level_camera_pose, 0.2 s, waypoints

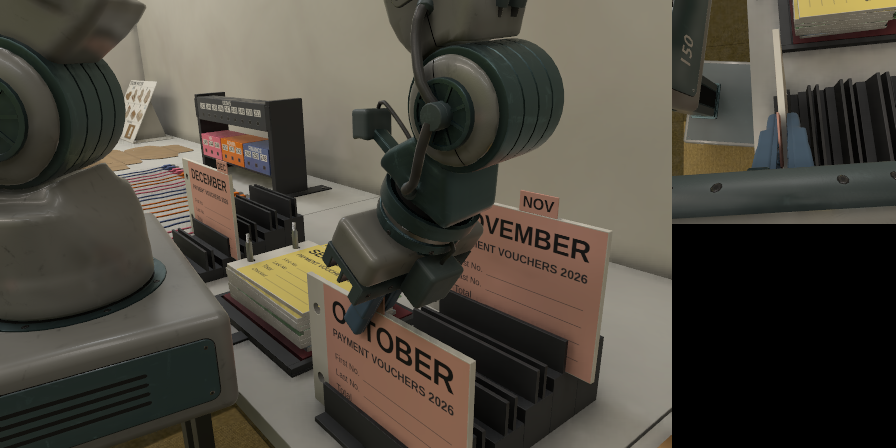R 15 222 418, -31 84 44, 81 0 58, 6. Base. Camera 364, -1 31 95, 100 5 0
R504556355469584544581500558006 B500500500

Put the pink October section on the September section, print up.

R503545356468584544581501558000
